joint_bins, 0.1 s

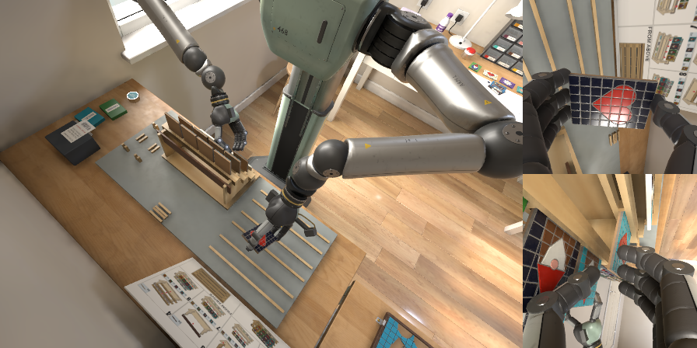R joints 68 59 -115 136 -6 -30 -45, 371 -36 1012, 35 66 -66, -94 26 -23, 18, tips 0 -20 145, 23 17 146, 0 16 146, -23 16 147. L joints 101 54 -115 119 -54 -29 -42, 572 239 1065, 52 -5 -86, 84 -17 52, 83, tips 0 52 145, 23 -48 147, 0 -48 147, -23 -49 147. Torso joints 883. Base. Camera 776 296 1742, -45 -23 -86, -60 79 11

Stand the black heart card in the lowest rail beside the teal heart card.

143 128 134 132 108 134 153 34 128 128 128 128 128 128 128 128 128 128 128 128 131 123 129 133 129 118 132 138 128 128 128 128 128 128 128 128 128 128 128 128 128 128 128 128
